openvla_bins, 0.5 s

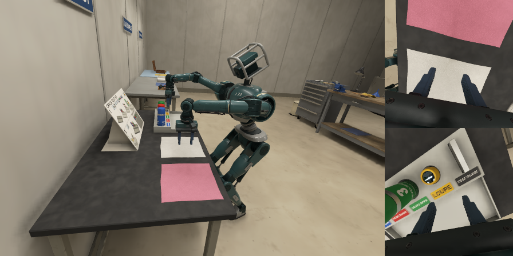R -196 -199 1465, -10 92 39, 14 -37 92, 54. L -38 77 952, -8 91 40, -99 -1 -17, 54. Base. Camera 541, 8 -91 -40

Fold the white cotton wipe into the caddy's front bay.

164 163 70 122 192 154 126 128 128 128 128 128 128 124 128 128 128
